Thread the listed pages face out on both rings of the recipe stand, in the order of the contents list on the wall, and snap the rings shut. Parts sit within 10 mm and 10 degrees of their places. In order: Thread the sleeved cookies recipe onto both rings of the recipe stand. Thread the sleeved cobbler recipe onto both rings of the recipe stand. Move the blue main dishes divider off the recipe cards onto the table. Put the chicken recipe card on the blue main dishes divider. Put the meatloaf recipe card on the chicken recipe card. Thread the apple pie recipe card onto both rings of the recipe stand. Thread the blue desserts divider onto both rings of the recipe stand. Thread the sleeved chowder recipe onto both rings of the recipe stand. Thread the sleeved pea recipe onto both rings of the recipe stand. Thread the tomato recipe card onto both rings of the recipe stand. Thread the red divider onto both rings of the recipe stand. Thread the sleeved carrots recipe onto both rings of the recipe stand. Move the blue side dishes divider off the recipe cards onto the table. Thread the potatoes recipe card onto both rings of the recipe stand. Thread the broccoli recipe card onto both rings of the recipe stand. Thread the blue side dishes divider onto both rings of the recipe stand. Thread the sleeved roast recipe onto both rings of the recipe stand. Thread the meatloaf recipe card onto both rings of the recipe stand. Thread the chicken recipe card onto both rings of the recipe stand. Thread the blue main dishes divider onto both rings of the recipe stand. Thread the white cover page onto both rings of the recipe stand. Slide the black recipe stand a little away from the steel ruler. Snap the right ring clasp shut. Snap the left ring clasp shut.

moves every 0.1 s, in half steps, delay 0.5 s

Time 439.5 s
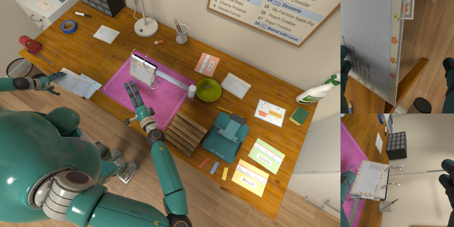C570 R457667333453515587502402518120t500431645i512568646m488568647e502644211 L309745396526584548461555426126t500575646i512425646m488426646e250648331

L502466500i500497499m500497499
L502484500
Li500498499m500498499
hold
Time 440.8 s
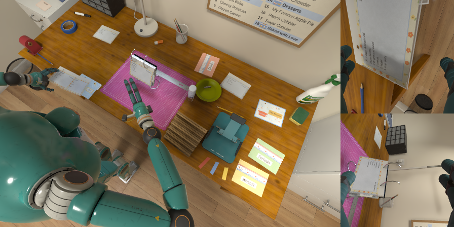C570 R456667339461516591503402519120t500431645i512568646m488568647e503644215 L304736398526583549461555427122t500570646i512430647m488431647e249636333

R464496608483556492500 L494494485519506487500t500497500i500504500m500505500
R466494600485556489500 L497496486519506487500t500497500i500504500m500505500
R468496599487556489500e376498660 L497498486519506487500t500497500m500505500
R473498602489552490500e372482636 L498498486519506487500t500497500i500504500m500505500
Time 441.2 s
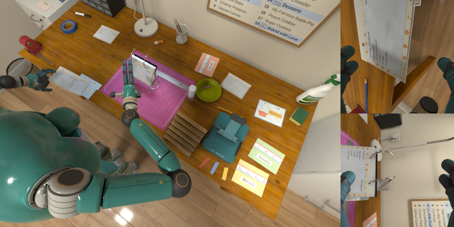C570 R452666363494516598511402517120t500431645i512568646m488568647e503656243 L303733395532578554462562432114t500567646i512435647m488436647e246637325

R493506595492538494500e400478592 L498498486519506487500t500497500i500504500m500505500
R519514580497522497500e440484548 L497496486519506487500t500497500i500504500m500505500
R534514553e478492518 L498496486519506485500t500496500i500504500m500505500
R533510525500502502500e504498499 L498496486519506485500t500496500i500504500m500505500
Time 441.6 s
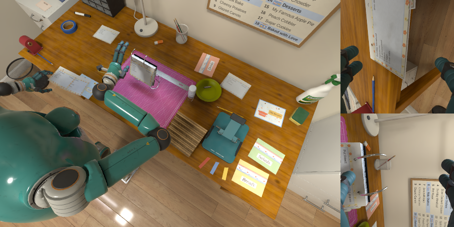C570 R445665386533526591512403523120t500431645i512568646m488568647e486664282 L302731392542566562466575443104t500563646i512440647m488443647e244644310

R528506503 L499498488519506487500t500496500i500504500m500505500
R519504495 L497500488519506487500t500496500i500504500m500505500
R507500494 L498502490519506487500t500496500i500504500m500505500
R494498491 L498504492519506487500t500496500i500504500m500505500
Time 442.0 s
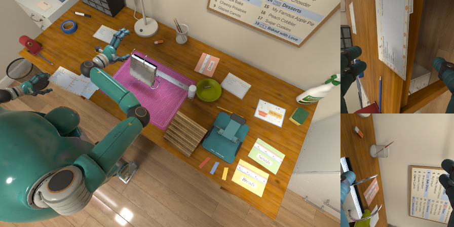C570 R446666404555528579514404524120t500431645i512568646m488568647e465660304 L301730389551553568472585456095t500559646i512444647m488448647e245653298

R478490477 L499506494519506487500t500496500i500504500m500505500
R471486458 L500510494519506485500t500496500i500504500m500505500
R504486443e531504476 L501516496519506487500t500496500i500504500m500505500
R548494438e559504456 L502520500519506487500t500496500i500504500m500505500
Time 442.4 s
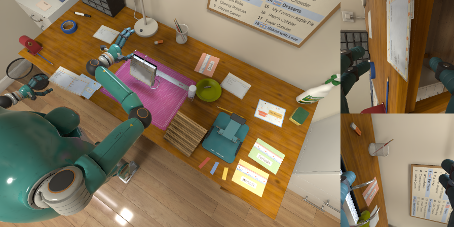C570 R451667404555528579515404524120t500431645i512568646m488568647e467660303 L301730387558537572479593469085t500554646i512448647m488454646e249660289

R577502455e565502446 L503522505519506487500t500496500i500505500m500505500
R579510480e552502454 L506522507515504488500t500496500i500505500m500505500
R548504496 L503514505511502493500t500496500i500505500m500505500
R516504498 Lt500496500i500505500m500505500
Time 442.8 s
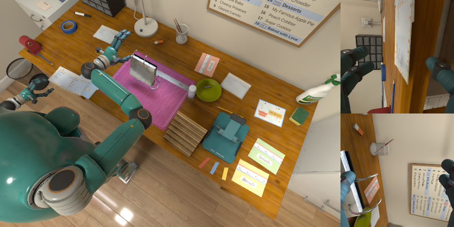C570 R446665398554528579515404524120t500431645i512568646m488568647e467661302 L301731385565520573488598483076t500549646i512453647m488460646e254669286

L500500500500500500500t500495500i500505500m500505500
L500500500t500495500i500505500m500505500
Lt500495500i500505500m500505500
R500502502 Lt500495500i500505500m500505500
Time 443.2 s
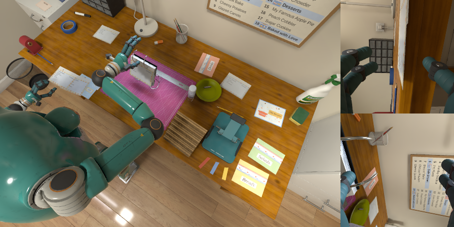C570 R461665390555528579515404524120t500431645i512568646m488568647e479661292 L302735386569505573497600496065t500545646i512458647m488465647e260680289

R512506515 L506504507501502498500t500495500i500505500m500505500
R526510530 L512510514505502497500t500495500i500505500m500505500
R533508523 L517508518505502497500t500494500i500505500m500505500
R529504499 L517504518t500494500i500506500m500505500
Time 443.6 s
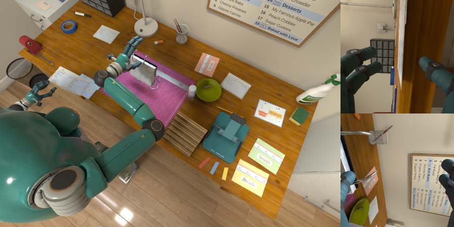C570 R461666390555528579515404524120t500431645i512568646m488568647e480661291 L302736386569504572497600497054t500539646i512464647m488471647e261681290

R520500489 L517500518t500494500i500506500m500505500
R508498492 L517500516t500494500i500506500m500505500
R496496493 L517500516t500494500i500506500m500505500
R482494486 L514500513t500494500i500506500m500505500
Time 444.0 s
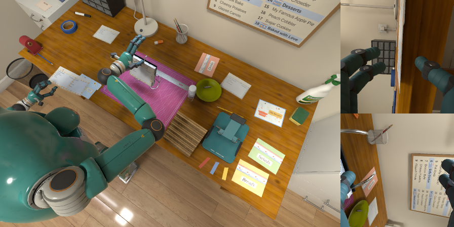C570 R465667394555528579515404524120t500431645i512568646m488568647e480661291 L304737388570501572499600499043t500533646i512469647m488477647e262683292

R468488465e503498497 L509500510t500494500i500506500m500505500
R459482438500496500500e513500484 L506500507t500494500i500506500m500505500
R466484418504480501500e538506447 Lt500494500i500506500m500505500
R479494408509464504500e565510399 L502500501t500494500i500506500m500505500
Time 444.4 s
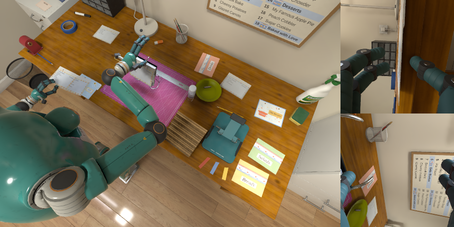C570 R468667392555528579515404524120t500431645i512568646m488568647e483661289 L307737391570500572500600500029t500526646i512476647m488483647e264685295

R493504409518454506500e576506361 L502498500t500494500i500506500m500505500
R501506417524450506500 Lt500494500i500506500m500505500
R504510418522448505500 Lt500494500i500506500m500504500
R503508415520446505500 Lt500494500i500506500
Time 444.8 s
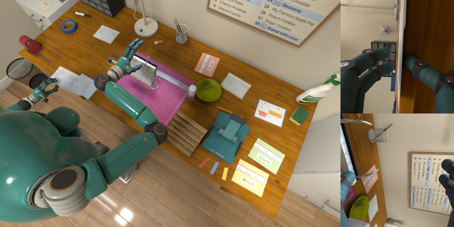C570 R461664383552528581514404524120t500431645i512568646m488568647e484661287 L309737394570500572500600500015t500518646i512483647m488488647e265686297

R500510411511444503500 Lt500498499i500502499m500502499
R497512410500442502500 Lt500493496i500505497m500507497
R496508414494444500500 Lt500487493i500509495m500512494
R497508422491448498500 Lt500485492i500510495m500513494
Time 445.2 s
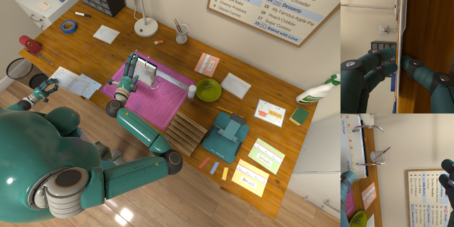C570 R459664365522516596510402514120t500431645i512568646m488568647e497663261 L309737393570501572499600500002t500511646i512490647m488494647e265686297

R499508440493458498500 Lm500513494
R502506460498470500500 Li500510496
R501502479500484502500
R500500494
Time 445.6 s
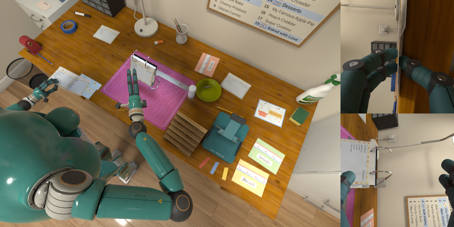C570 R458666346481511598507401513120t500431645i512568646m488568647e503653226 L309737394570500572499600500000t500509645i512494646m488495647e265686297

R500500500500498500500
hold
hold
L497484497
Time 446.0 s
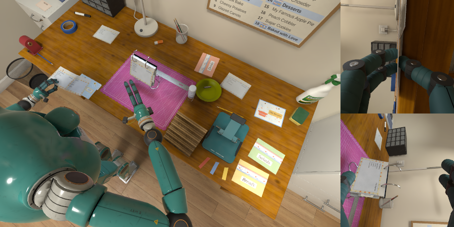C570 R457668334456515588502402518120t500431645i512568646m488568647e501645212 L309737394570500572499600500000t500508645i512495646m488495646e265686297

L496466491
L501442487
L515422488496500501500
L550416504490502502500
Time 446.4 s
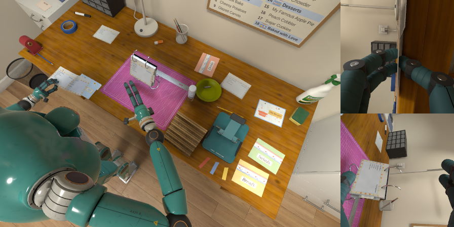C570 R457668334454515588502402518120t500431645i512568646m488568647e501645211 L309737394570500572499600500000t500508645i512495646m488496646e265686297

L586418521485504506500
L605422531483506506500
L607426532483506504500i500509496m500513494
L606428537485506504500
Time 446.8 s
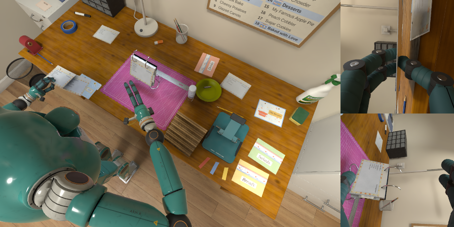C570 R457668334454515588502402518120t500431645i512568646m488568647e501645211 L309728392570501572499600499000t500508645i512494646m488496646e261682293

L606428541484508502500
L604430543484506502500
L605432547486504502500
L605434547488504501500
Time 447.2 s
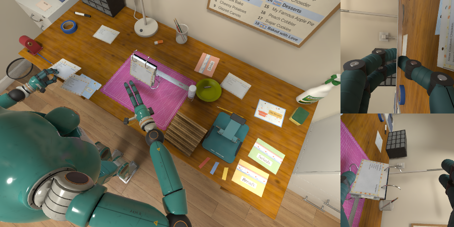C570 R457668334455515588502402518120t500431645i512568646m488568647e501645211 L328711396572512569495599488000t500508645i512494646m488496646e254673295

L607434547488504501500
L608436544486500502500e554476631
L609438540485498504500e566474628
R500500500 L609438532485498506500e580480618
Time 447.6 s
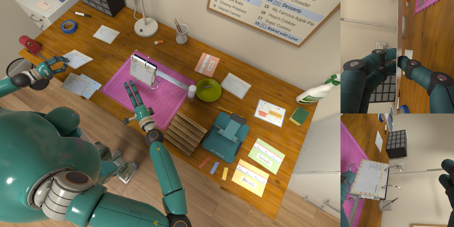C570 R457668334455515588502402518120t500431645i512568646m488568647e501645211 L351695405574521564493597477000t500508645i512494646m488496646e253668315

L610438525484498508500e597498605
L609436515481500513500e614502597
L613440504475500517500
L612442492473500522500m500514493
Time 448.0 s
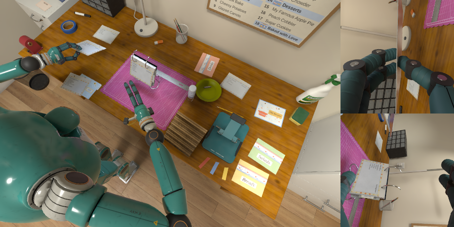C570 R457667334455515588502402518120t500431645i512568646m488568647e501645211 L374682414575527561492594468000t500508645i512494646m488496646e262665342

L609442480472500526500
L611442474469502531500
L618440468463502534500
L618440468463502532500
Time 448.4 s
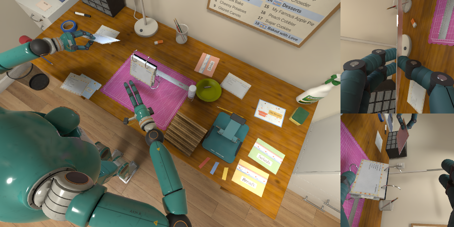C570 R457667334455515588502402518120t500431645i512568646m488568647e501645211 L398669418571541557485588455000t500508645i512494646m488496646e282663365

L615442473466502529500
L608456478469502524500
L603476482472500520500
L589500485477500514500
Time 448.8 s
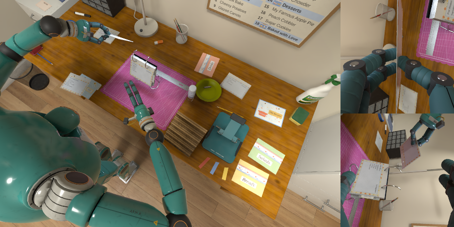C570 R457667334455515588502402518120t500431645i512568646m488568647e501645211 L421658414560566544469571437000t500508645i512494646m488496646e314654382

L571520486482500509500
L550530487485498506500
L534530489489498505500
L521520493495500503500
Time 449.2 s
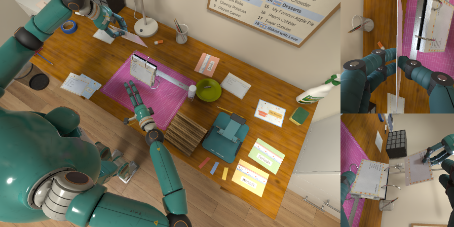C570 R457667334455515588502402518120t500431645i512568646m488568647e501645211 L445648407545586524455545423000t500508645i512494646m488496646e351636384

L509510496
hold
hold
hold
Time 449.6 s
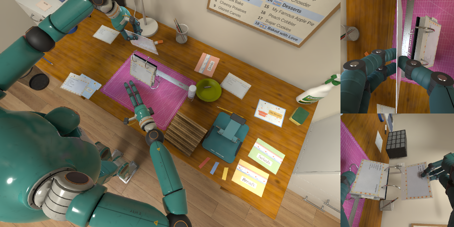C570 R457668334455515588502402518120t500431645i512568646m488568647e501645211 L459653403538592511452530417000t500508645i512494646m488496646e370629376

L497500497
L494500493500502502500
L492498492499504504500
L492498492499506504500
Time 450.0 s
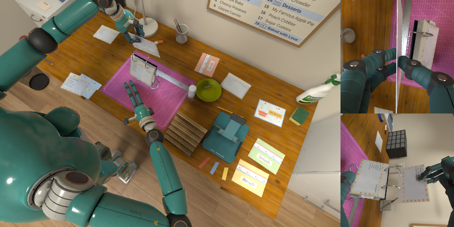C570 R457667334454515588502402518120t500431645i512568646m488568647e501645211 L461655402537593510452528417000t500508645i512494646m488496646e374628374

L491498490
L491500490500500500500
L492500492
L492500492
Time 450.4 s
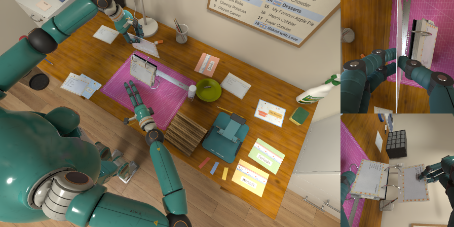C570 R457668334454515588502402518120t500431645i512568646m488568647e501645211 L460655401536593510451528418000t500508645i512494646m488496646e373629374

L491500490
L491500490t500486493i500510495m500511495
L490500492
L490500492500500498500t500489495i500511495
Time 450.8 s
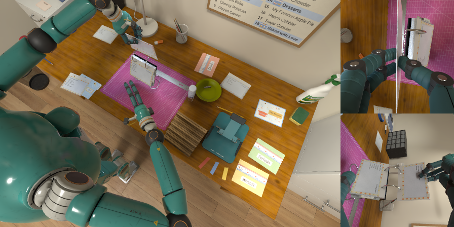C570 R457668334454515588502402518120t500431645i512568646m488568647e501645211 L458655399535593509449527418000t500508645i512494646m488496646e372629375

hold
hold
L500500500498500500500
hold
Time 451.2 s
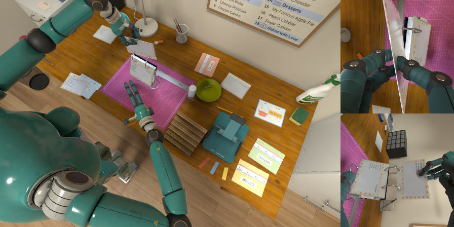C570 R457668334454515588502402518120t500431645i512568646m488568647e501645211 L456655397535593509449527418000t500504643i512494646m488500645e370631376

hold
hold
hold
L504498501500504502500
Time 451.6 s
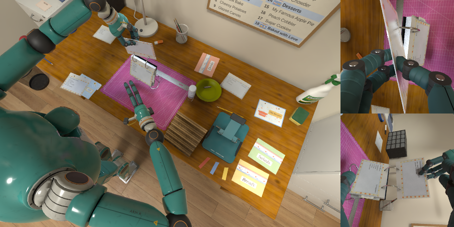C570 R457667334454515588502402518120t500431645i512568646m488568647e501645211 L455655397536593509449527418000t500503643i512493646m488500645e368632377

L507496502501510504500
L509496504503510503500
L510498506502508501500
L508498506500510500500
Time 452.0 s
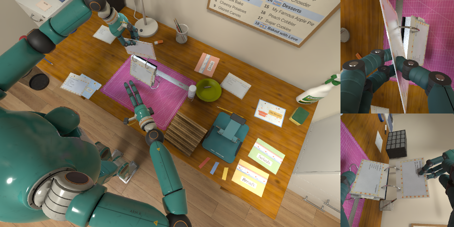C570 R457667334454515588502402518120t500431645i512568646m488568647e501645211 L455655396536593508449527418000t500503643i512493646m488500645e368632377

L507498504500512502500
L505498505502514501500
L505498505502514501500
hold
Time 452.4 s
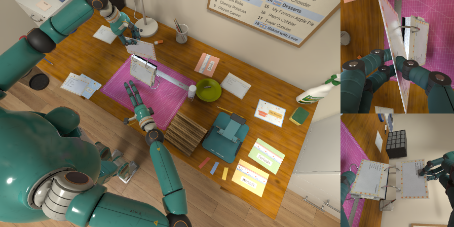C570 R457667334454515588502402518120t500431645i512568646m488568647e501645211 L457654397534594507444527421000t500503643i512493646m488501645e370630376

hold
L498500500500500500500
hold
L500500500
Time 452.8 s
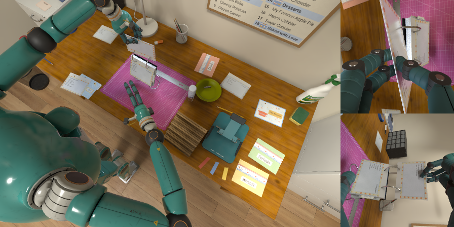C570 R457668334454515588502402518120t500431645i512568646m488568647e501645211 L458654398534594505437527427000t500503643i512493647m488501645e372628375

hold
hold
L508498508
L519496518
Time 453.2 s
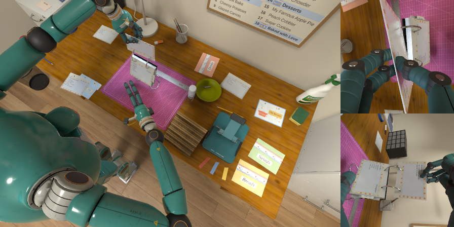C570 R457668334454515588502402518120t500431645i512568646m488568647e501645211 L458654398534594504435527429000t500503643i512493647m488501645e373628374

L525496525
L522496523
L514498515m500511494
hold
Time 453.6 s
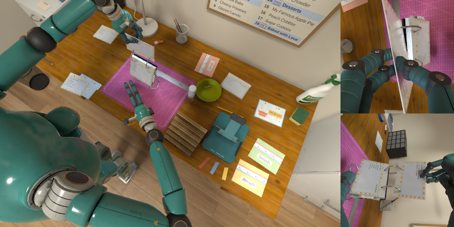C570 R457668334454515588502402518120t500431645i512568646m488568647e501645211 L459654399534594504435527429000t500503643i512493646m488501645e373628374

hold
hold
L486492510503500497500
L473484522507500494500
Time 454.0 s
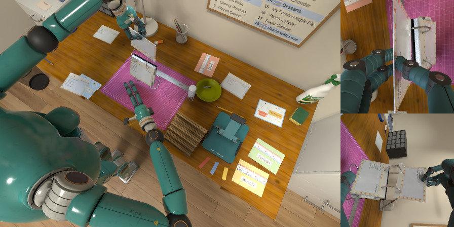C570 R457668334455515588502402518120t500431645i512568646m488568647e501645211 L463653403534594504435526429000t500503643i512494646m488498646e379622370

L452486531510500491500t500488494m500515492
L438490531515502488500e409538554
L429502529520502482500
L431518520523502478500
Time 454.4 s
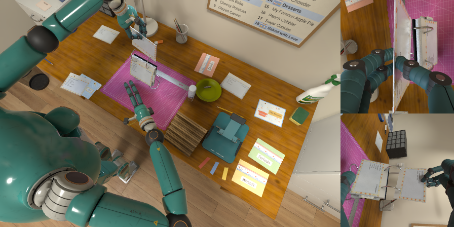C570 R457667334454515588502402518120t500431645i512568646m488568647e501645211 L464653403534594505435527429000t500504644i512493647m488496647e380622369

L434532515526504473500
L433538519531506467500
L431542528534506462500
L428546535537508458500t500488494m500517491
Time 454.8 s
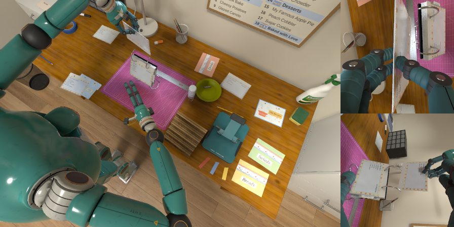C570 R457668334454515588502402518120t500431645i512568646m488568647e501645211 L453650410542590514438539432000t500505644i512492647m488495647e367627378

L428548535538510455500
L425552528536512454500
L421558512536512454500
L415564489534512456500
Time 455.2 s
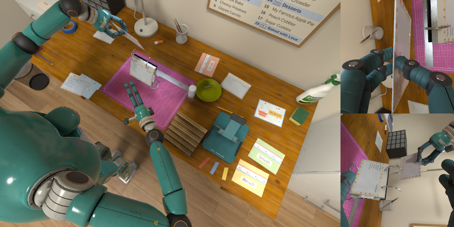C570 R457668334454515588502402518120t500431645i512568646m488568647e501645211 L439657416560574530448565445000t500505644i512492647m488495647e341643385

L410570461533512459500
L411572436528508466500
L421570417522506474500
L432568406517504479500
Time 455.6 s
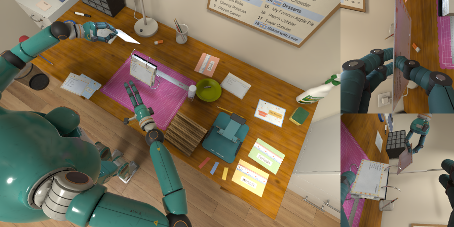C570 R457667334454515588502402518120t500431645i512568646m488568647e501645211 L423667423582540540471591469000t500505644i512492647m488495647e311663378

L441566400513500484500i500513494m500518490
L448564396512496489500
L456560394511494493500
L465562389509490494500
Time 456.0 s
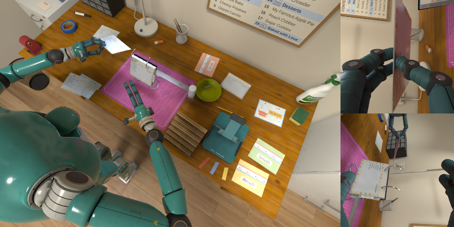C570 R457667334454515588502402518120t500431645i512568646m488568647e501645211 L404681413592508539495600492000t500505644i512492647m488495647e286675359

L471564388509488496500
L476566391511484495500
L480570391513482495500
L483574393515482494500
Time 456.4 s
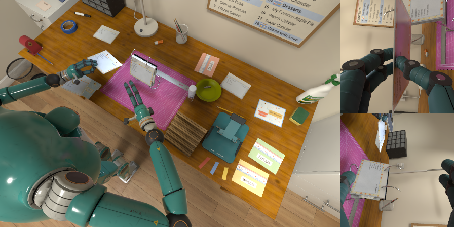C570 R457667334454515588502402518120t500431645i512568646m488568647e501645211 L392694391591494540505600503000t500505644i512492647m488495647e274685336

L483576395518484491500
L486578406518488489500
L491578424516494490500
L496568453513498493500
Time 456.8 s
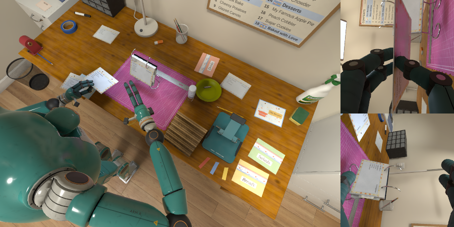C570 R457667334454515588502402518120t500431645i512568646m488568647e501645211 L385708367586488549508599511000t500505644i512492647m488495647e272693307

L500556484507500494500
L502544501
L506536507
L503524505t500489495m500519489
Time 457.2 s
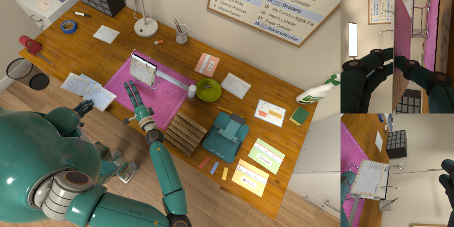C570 R457667334454515588502402518120t500431645i512568646m488568647e501645211 L381724346580476555512596524000t500505644i512492647m488495647e279696286

L501510504
hold
hold
L500500500
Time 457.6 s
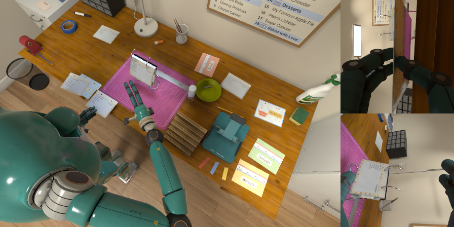C570 R457667334454515588502402518120t500431645i512568646m488568647e501645211 L381736342579471554516595529000t500505644i512492647m488495647e286701286

Lt500494497i500507497m500510495
Lt500500499i500501500m500501500
Lt500501500i500499500m500498500
Lt500503500i500497499m500497499
Lt500504500i500496499m500497499
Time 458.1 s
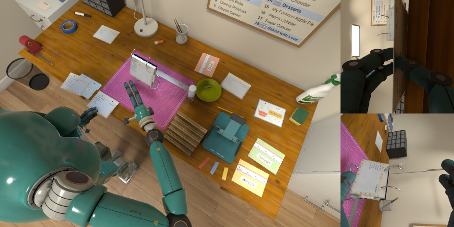C570 R457667334454515588502402518120t500431645i512568646m488568647e501645211 L382738343579471554516595528000t500505644i512492647m488495647e288702288

Lt500509500i500493499m500490499
Lt500511501i500492500m500489500
Li500495500m500492500
Lt500505501
Lt500501501
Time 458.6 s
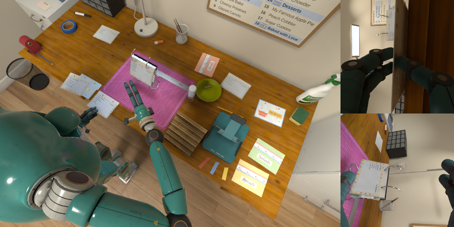C570 R457668334454515588502402518120t500431645i512568646m488568647e501645211 L382738343579471554516595528000t500507644i512490648m488493648e288702288

hold
hold
L502500500497498503500
L504498501487496507500
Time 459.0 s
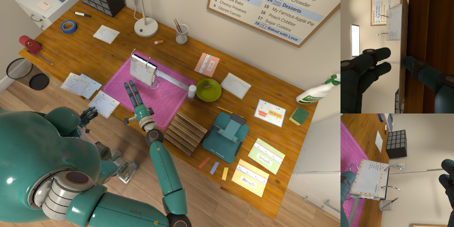C570 R457668334454515588502402518120t500431645i512568646m488568647e501645211 L382738343579471554516595528018t500518645i512482647m488483647e288702288

L507494502476492510500
L510492506467488515500
L510494506467488515500
L507496504474492513500
L505496503484494508500
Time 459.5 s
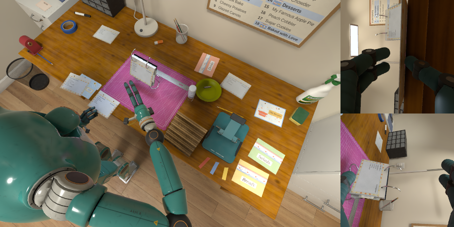C570 R457668334454515588502402518120t500431645i512568646m488568647e501645211 L382738343579473556514595526020t500519646i512482647m488482647e288702287

hold
hold
hold
R503498514500510500500 Lt500495500i500506500m500505500
